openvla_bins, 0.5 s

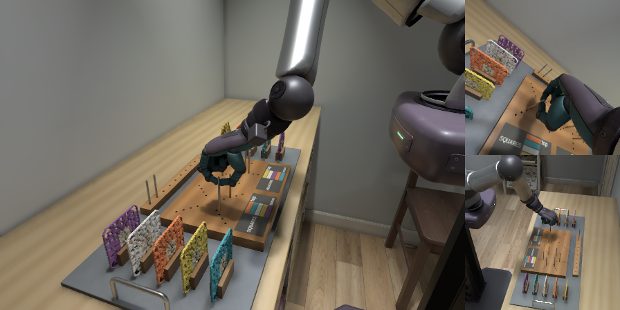R -30 64 588, -10 88 46, -94 -24 26, 0, tips 18 37 106, 19 53 108, 6 45 63, -10 43 56, -22 42 51. Base. Camera 421, 0 -90 -43

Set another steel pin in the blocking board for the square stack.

128 128 128 128 128 128 0 128 127 128 128 128 128 128 127 131 128 126 132 129 127 130 128 128 128
